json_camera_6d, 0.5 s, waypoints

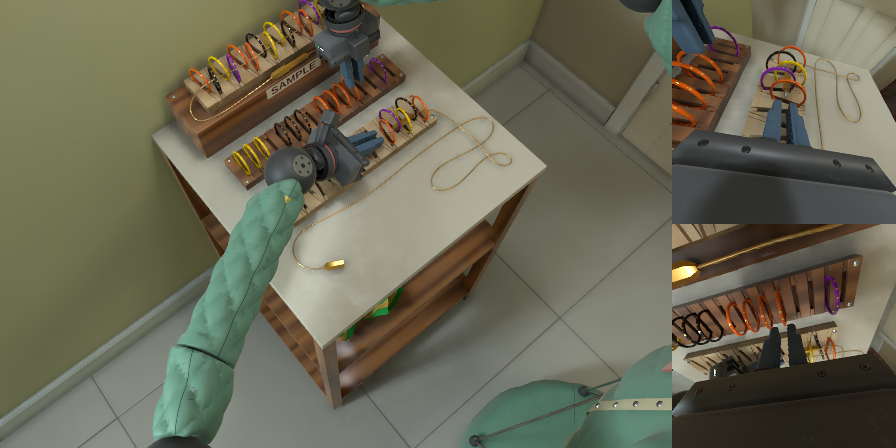R 34 -277 1154, 15 55 82, 79 -56 24, 11. L 71 -159 1150, 71 -35 61, 63 70 -34, 9. Camera 1017, -2 -42 -91
{"right": {"position": [0.034, -0.277, 1.154], "rotation": [-0.595, -0.615, 0.517, 0.790, -0.565, 0.237], "gripper": 0.011}, "left": {"position": [0.071, -0.159, 1.150], "rotation": [0.306, -0.623, -0.719, 0.630, 0.699, -0.338], "gripper": 0.009}}

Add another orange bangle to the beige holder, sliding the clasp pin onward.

{"right": {"position": [0.023, -0.290, 1.165], "rotation": [-0.599, -0.575, 0.557, 0.780, -0.577, 0.243], "gripper": 0.011}, "left": {"position": [0.072, -0.159, 1.150], "rotation": [0.308, -0.620, -0.722, 0.623, 0.705, -0.340], "gripper": 0.009}}
